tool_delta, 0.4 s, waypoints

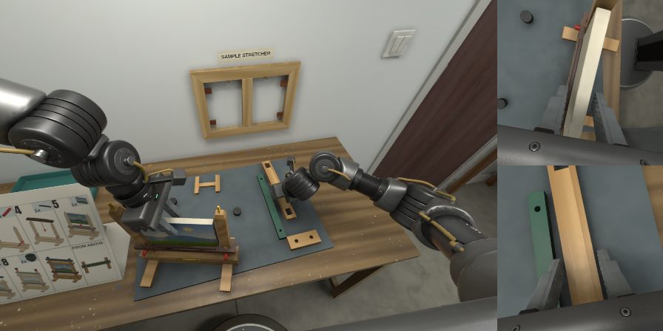R 118 655 453, -14 87 48, 96 0 28, 43. L -174 459 229, 26 97 -1, -4 0 -100, 31. Base. Camera 697, 0 75 66, 100 0 0

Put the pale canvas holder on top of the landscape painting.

R496500512500500500500 L500500499500499501500 B500500500
